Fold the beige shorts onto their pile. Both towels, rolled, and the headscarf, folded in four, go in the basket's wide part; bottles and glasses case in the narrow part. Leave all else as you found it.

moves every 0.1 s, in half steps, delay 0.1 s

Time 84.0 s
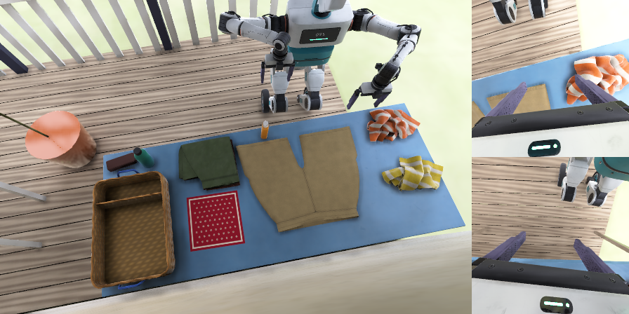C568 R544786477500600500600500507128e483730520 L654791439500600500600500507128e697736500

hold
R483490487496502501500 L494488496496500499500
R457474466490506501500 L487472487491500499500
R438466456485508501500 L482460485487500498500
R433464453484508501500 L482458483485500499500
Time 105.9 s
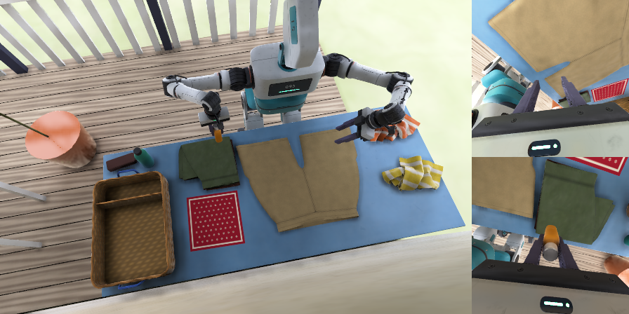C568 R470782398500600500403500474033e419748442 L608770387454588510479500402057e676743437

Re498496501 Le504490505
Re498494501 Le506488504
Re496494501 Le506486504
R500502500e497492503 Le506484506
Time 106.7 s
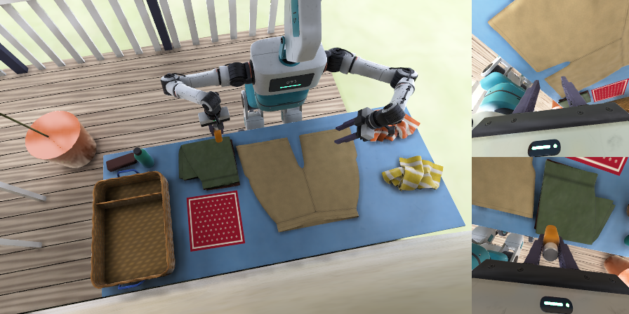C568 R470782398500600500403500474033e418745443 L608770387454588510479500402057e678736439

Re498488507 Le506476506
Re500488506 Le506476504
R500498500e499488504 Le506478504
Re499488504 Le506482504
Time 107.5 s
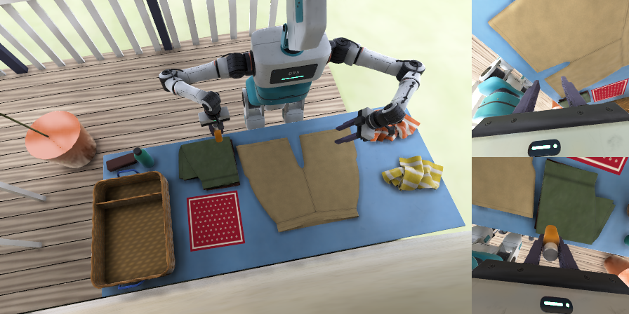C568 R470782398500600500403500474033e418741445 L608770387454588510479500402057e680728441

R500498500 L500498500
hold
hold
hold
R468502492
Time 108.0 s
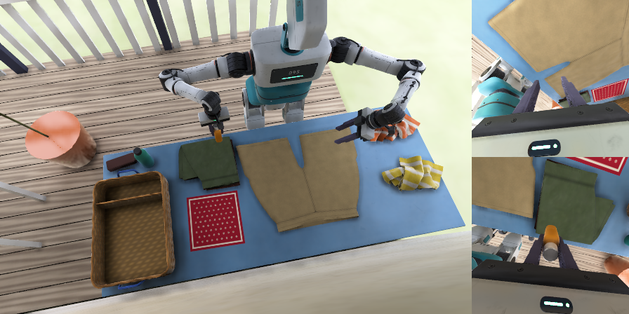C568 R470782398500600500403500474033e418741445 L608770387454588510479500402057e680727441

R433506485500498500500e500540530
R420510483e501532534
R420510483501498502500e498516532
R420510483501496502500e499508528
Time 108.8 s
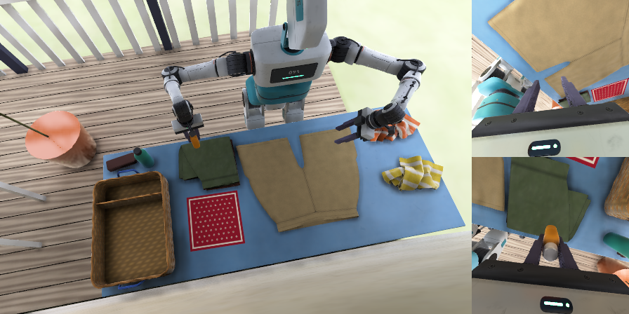C568 R437786391501600500404501470033e417748457 L608770387454588510479500402057e680727441

R420508481501496502500e496478508
R421508480e497480503
R423508484499496503500e497478503
R428510489
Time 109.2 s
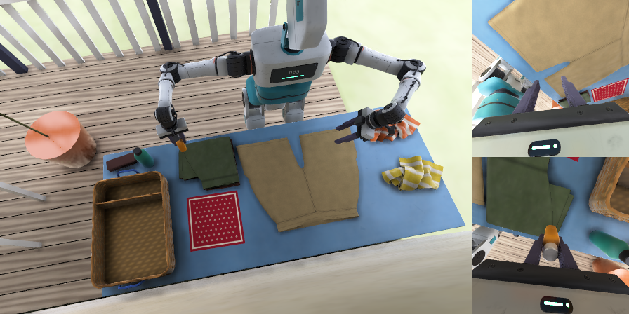C568 R419788387501600501405501468033e416743458 L608770387454588510479500402057e680727441

R436512492
R439514495
R440514497500498500500
R440512497
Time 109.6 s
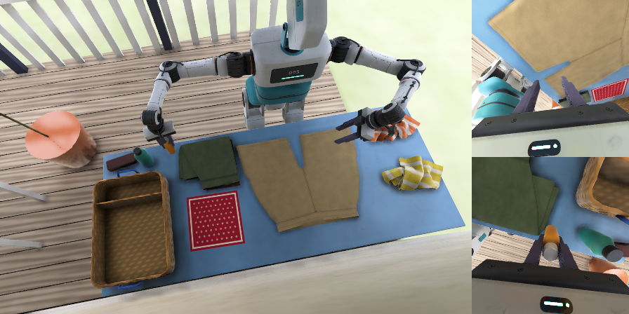C568 R406791386501600501406501467033e416742457 L608770387454588510479500402057e680727441

R444516496
R463526498499498503500
R485538499
R496544499e501508508
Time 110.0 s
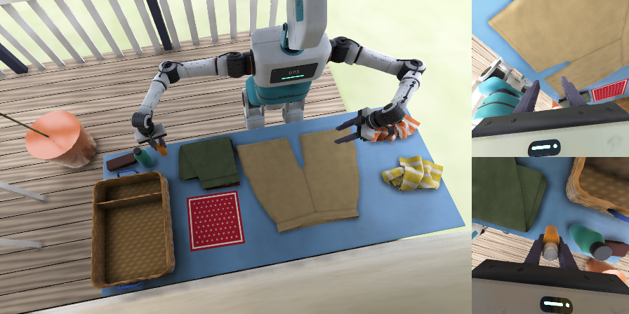C568 R397797385500600500406500466033e416741457 L608770387454588510479500402057e680727441

R499540498e501510504
R500524500
hold
hold
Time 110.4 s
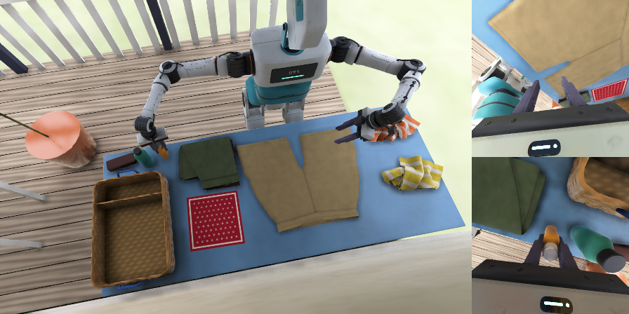C568 R397803385500600500406500466033e416742457 L608770387454588510479500402057e680727441

hold
R500506500
R500516500
R500520500
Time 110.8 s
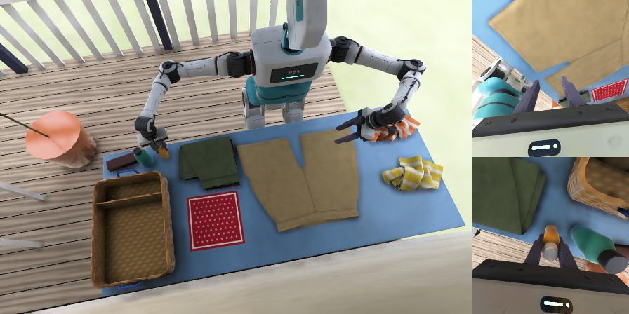C568 R397805385500600500406500466033e416742457 L608770387454588510479500402057e680727441

R499516498
R500508500
hold
hold
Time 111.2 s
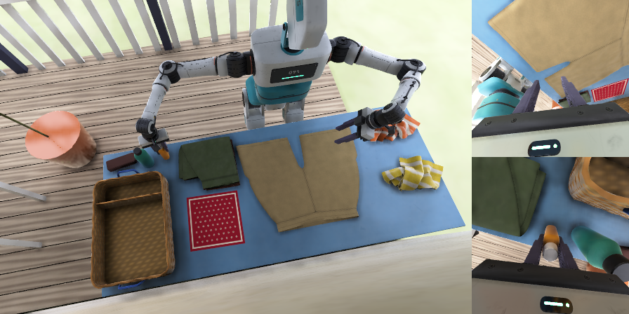C568 R397808385500600500406500466033e416742457 L608770387454588510479500402057e680727441

R500500500499500498520
hold
hold
hold
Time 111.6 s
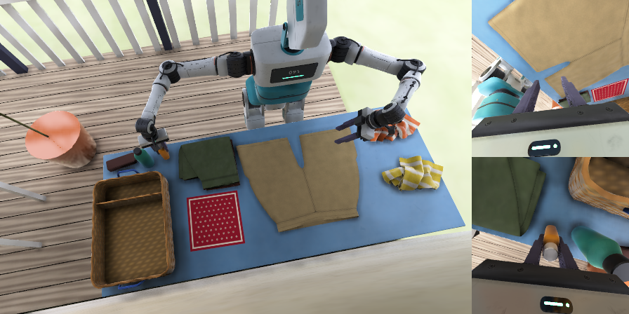C568 R397807385500600500406500466033e416742457 L608770387454588510479500402057e680727441

hold
hold
hold
hold
R500472500
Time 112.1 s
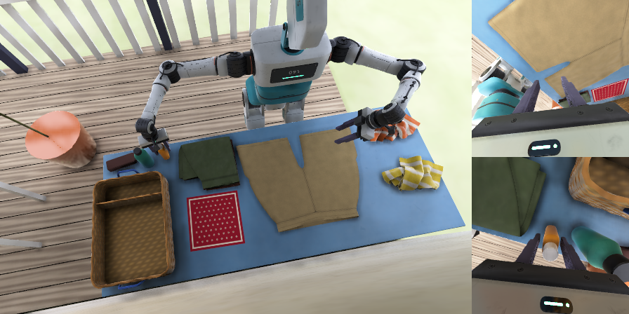C568 R397808385501600500406501466053e416742457 L608770387454588510479500402057e680727441

R500444500
R500434500501500502500
R500434500
R500436500
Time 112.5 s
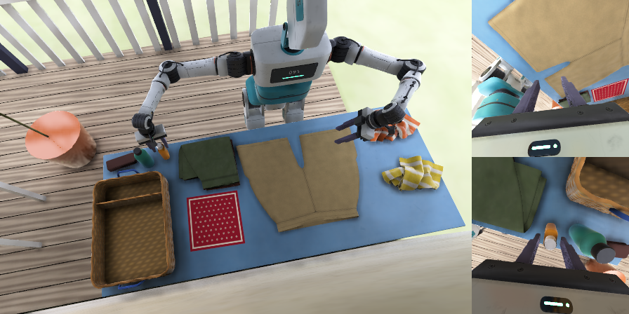C568 R397794385500600500406500466053e416741456 L608770387454588510479500402057e680727441

R502440499500502500500
R509456490496512501500
R518472483494524502500
R523480480494528500500
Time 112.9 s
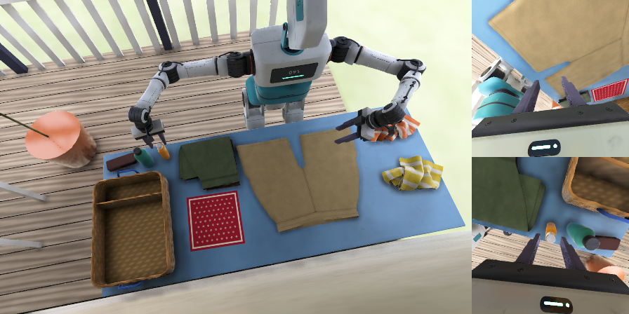C568 R399784383499600497403498475053e416739455 L608770387454588510479500402057e680727441

R524484477494530500500e502504493
R522484478492530501500
R523482480492528501500
R523482480494528500500
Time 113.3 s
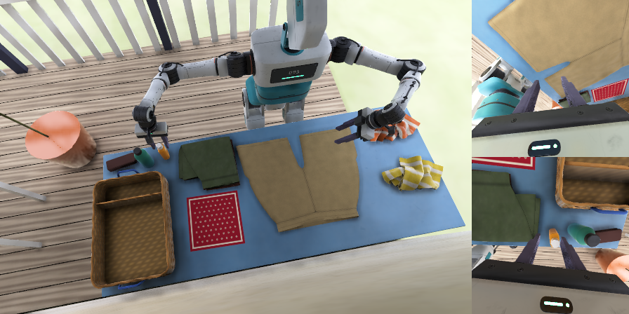C568 R404780378497600492400497497053e416740453 L608770387454588510479500402057e680727441

R523482480494528500500
R523482480492528501500
R519482481492528501500
R511490488496518499500
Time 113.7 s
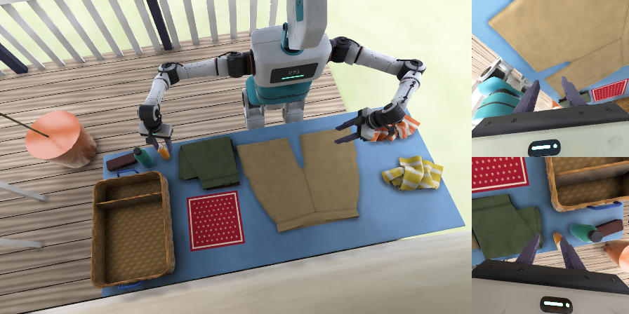C568 R409776374495599487402497519053e416738452 L608770387454588510479500402057e680727441

hold
hold
hold
B500500501
B500500509
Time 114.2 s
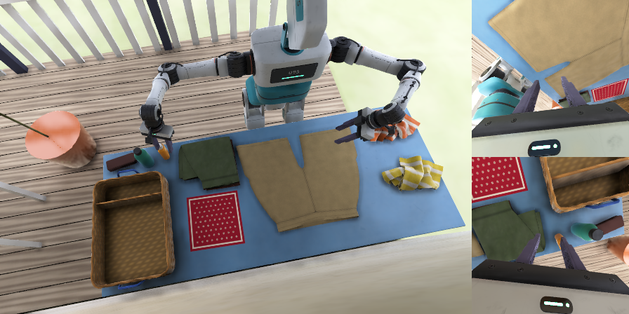C568 R409776373495599487402498521053e416738451 L608770387454588510479500402057e680727441

B500500523
R504498499 L503500501 B500500540
B500500553
R503498497 B500500562
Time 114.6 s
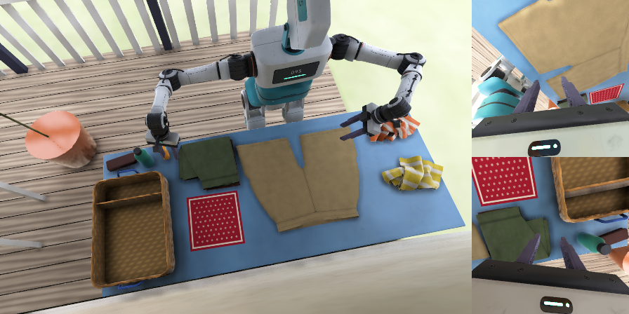C568 R422776358496599486401498510053e421738437 L619770394453588505490500400057e684727456

B500500566
B500500566
B500500562
B500500553
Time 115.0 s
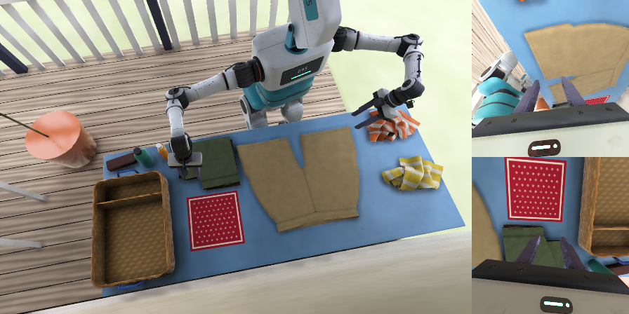C568 R450776335499599486400497490053e432738411 L635770409453588495510500401057e686727483

L500500500 B500500540
R498502501 B500500524
R496502501
R496500501 L497500499
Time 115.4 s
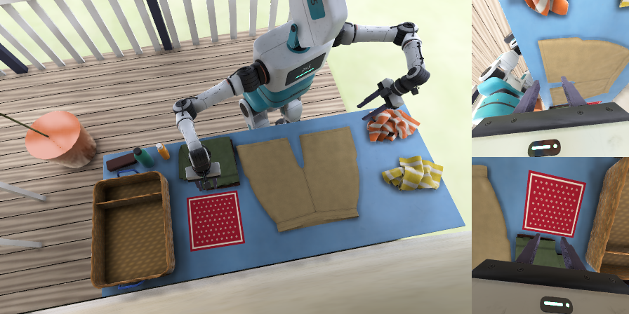C568 R462776327500599486402497482053e439738402 L641770416453588491518500402057e686727494

hold
hold
hold
R535502497496498499500 L500504500
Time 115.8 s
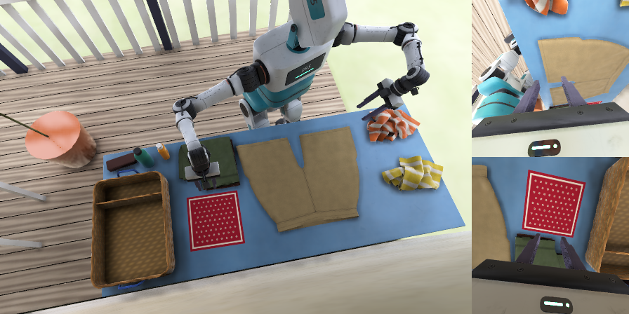C568 R462776327500599486402498482053e438738402 L640770416454588492518500402057e686727493

R571504492492496496500 L499508498
R585504490490494497500 L500512500
R585504490490494497500 L500512500
R583504491490496495500 L500510500
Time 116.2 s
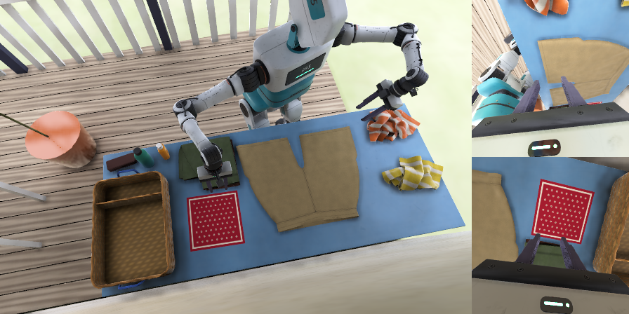C568 R478777326502598479402498479053e440736400 L640772416454588492518500402057e686728494

R583504489490496495500 L499510498
R583504491490494495500 L499510498
R583504491490494495500 L499510498
R583504491490494497500 L500510500
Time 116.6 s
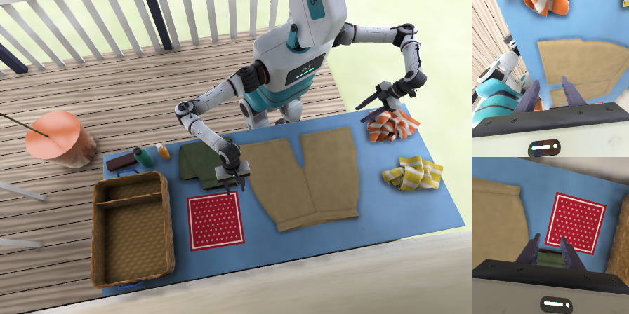C568 R497778323506596472403499476053e443733395 L640774415454588492518500402057e686729493

R583504491490494497500 L498510501
R583504491490496495500 L499510498
R583504491490496495500 L499510498500502500500
R583504491490494495500e533476467 L500510500
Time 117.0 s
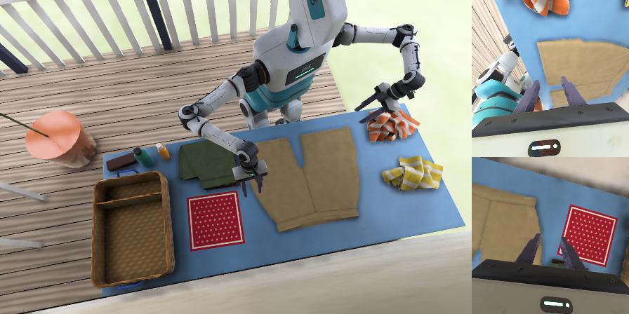C568 R515779322509593465404499472053e449729387 L640776415453588492517500402057e686730493

R583504491490494495500 L500510500
R583500489490494495500 L500510500
R583504491490494497500 L499510498
R583504491490496497500 L499510498
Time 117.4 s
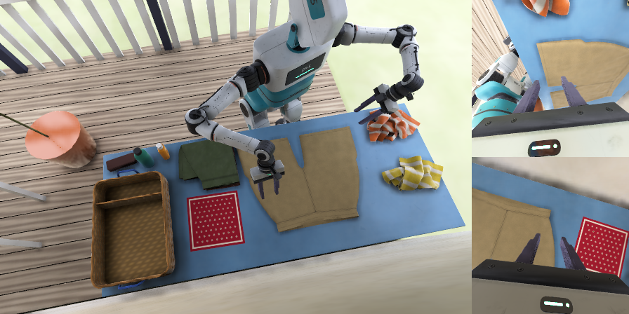C568 R534779319513590459405499468053e458725380 L640779415453588492517500401057e686731493

R584504492490496495500 L499510498
R582508491492494496500 L500514500
R582516491495494498500e557486468 L500518500
R584518492495494498500e562484470 L503520501
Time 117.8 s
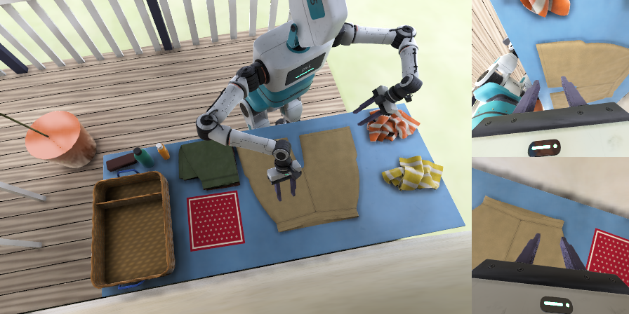C568 R552782318517588455406500465053e470722372 L640782415453588492517500401057e686732493

R584518492495494498500 L503520501
R584518492494494496500 L500520500
R583520495494494496500 L500520500
R582520493495496498500 L503520501
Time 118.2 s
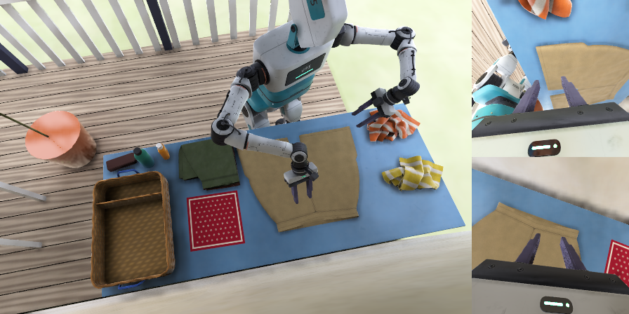C568 R571786316520586452408500461053e485721366 L640786415453588492517500401057e686734494

R584518492495496498500 L503520501e501500504
R585518494495494498500 L502520499
R583518495495494498500 L502520499
R584518492494494496500 L503520501
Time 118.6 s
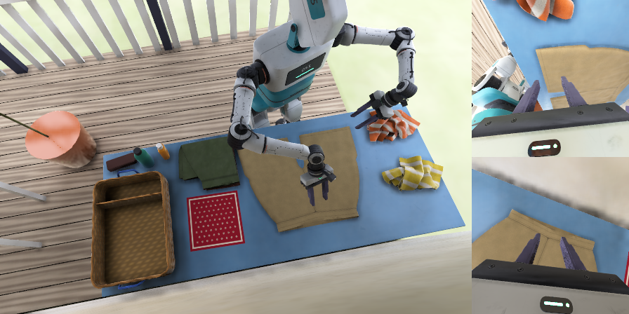C568 R589790315523584450409500458053e501722363 L640791415453588492517500401057e686735494

R584518492494494496500 L502520499
R582518493495494498500 L500520500
R582518493495494498500 L500520500
R584520492495496498500 L503520501
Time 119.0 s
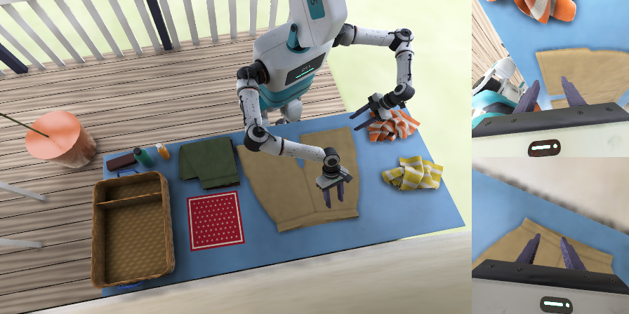C568 R608794313527582449411500454053e518726363 L641795415453588492517500401057e686737494

R584518492495496498500 L503520501
R585518494494494496500e574518519 L502520499
R576518495494494496500 L500518500
R547510496 L500512500
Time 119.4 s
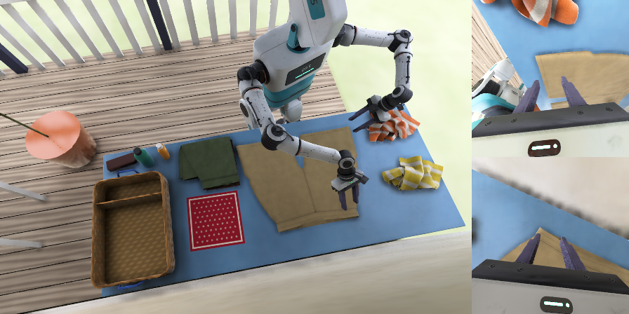C568 R626799312530579447413500451053e535731367 L641799415453588492517500401057e686738495

hold
hold
hold
hold
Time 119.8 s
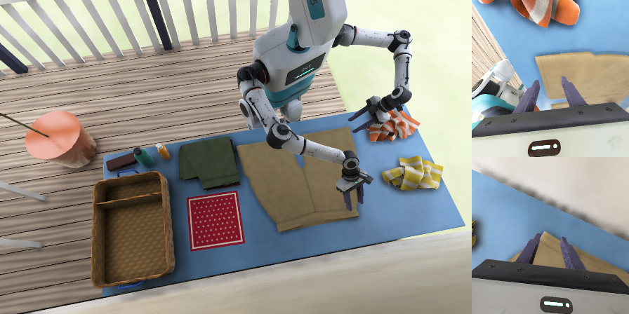C568 R628799312531579447413500450053e536731368 L641800415453588492517500401057e686739495

hold
R507532496500502500500 L502530499
R514564493501504502500 L506560498499500498500
R518578492503504501500 L507574496e497520492
R514570493501504502500 L505568496
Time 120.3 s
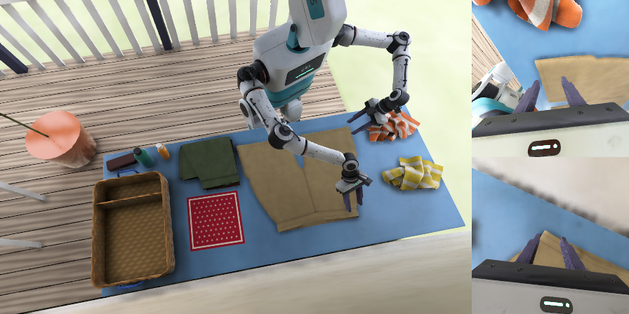C568 R630808311529579447412500452053e542738371 L642808415454588492517500401057e686742494

R507548496 L502546499
R504524499 L502524499
R502512499 L500514500
R500512500 L500512500
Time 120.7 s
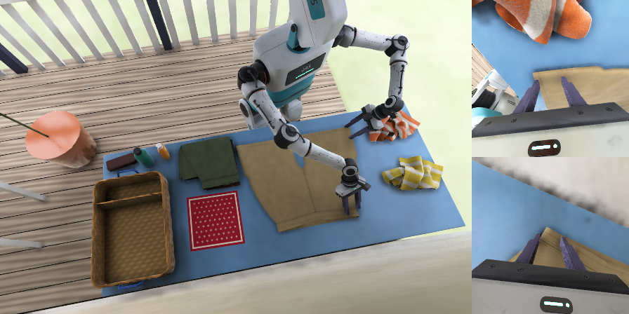C568 R632817310528580446412499453053e546743373 L642817415454588492517500401057e685745493

R500508500 L500508500
hold
hold
hold
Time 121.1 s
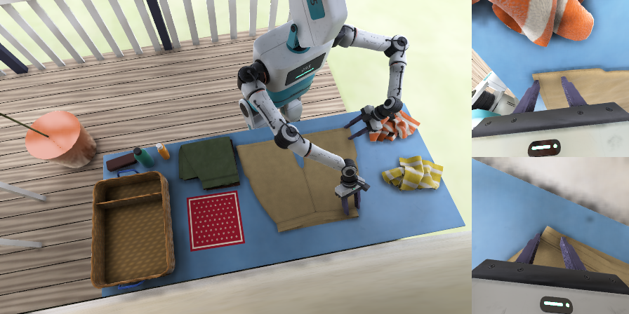C568 R632819310528580446412499453053e546744373 L642819415454588492517500401057e685745493

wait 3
R497498499
hold
R500500500
hold
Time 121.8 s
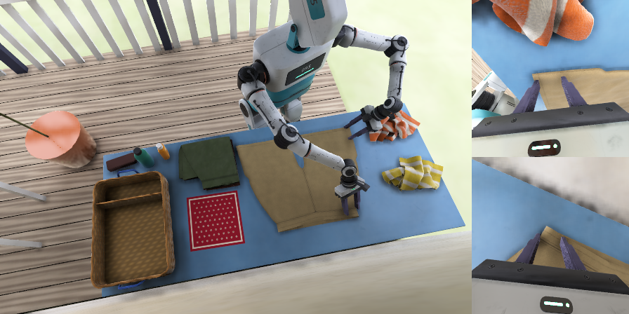C568 R631818310528580446412499453053e546744373 L642819415454588492517500401057e685745493

hold
R500504500 L500504500
R500506500 L500506500
hold
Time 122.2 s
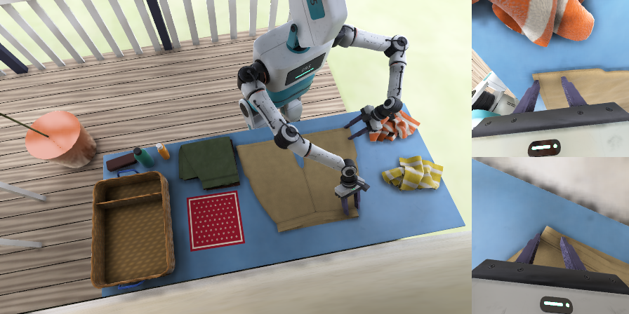C568 R632819310528580446412499453053e546744373 L642819415454588492517500401057e685745493

R500502500
hold
hold
R500504500 L500504500
R500506500 L500506500
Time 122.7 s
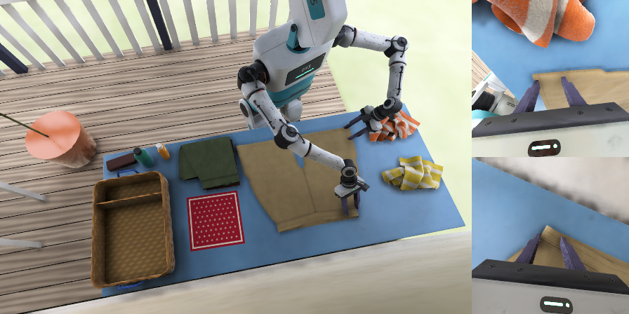C568 R632820310528580446412499453053e546744373 L642820415454588492517500401057e685746493

L500506500
R500502500502500499500
hold
hold
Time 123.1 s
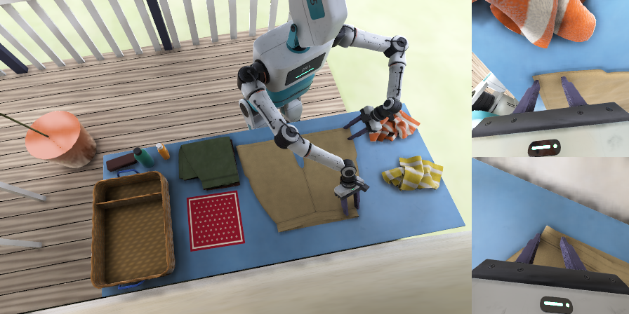C568 R632820310528580447412500453053e546745373 L642820415454588492517500401057e685746493

R500506500 L500504500
R500508500 L500506500
hold
hold
R497506499500500500490 L501506497500500500490
